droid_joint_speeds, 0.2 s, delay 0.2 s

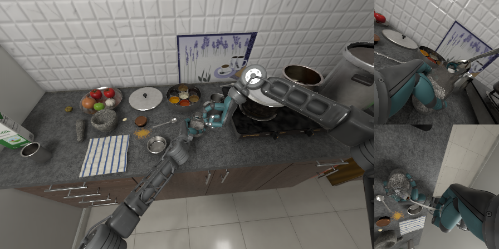R joints 82 59 -79 92 -56 77 -15, 559 -192 222, 37 86 -36, -63 -5 -77, 0, tips 18 39 107, 19 52 108, 7 46 62, -10 43 55. L joints 44 -4 -62 60 -10 -24 125, 651 -224 60, 25 -89 -38, -96 -27 0, 65, tips 16 -7 125, 20 -87 127, 4 -87 125, -13 -88 122. Torso joints 411. Base. Camera 231 -24 658, 58 -19 -79, -32 -95 0

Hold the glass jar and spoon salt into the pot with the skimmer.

[-0.13, 0.31, 0.02, 0.49, -0.27, -0.45, -0.22, 1.00, 0.000, 0.000, 0.000, 0.000, 0.000, 0.000, 0.000, 0.000, 0.000, 0.000, 0.000, 0.000, 0.00, 0.00, 0.00, 0.00, 0.00, 0.00, 0.00, 0.48, 0.000, 0.000, 0.000, 0.000, 0.000, 0.000, 0.000, 0.000, 0.000, 0.000, 0.000, 0.000, 0.000, 0.000, 0.000, 0.00]
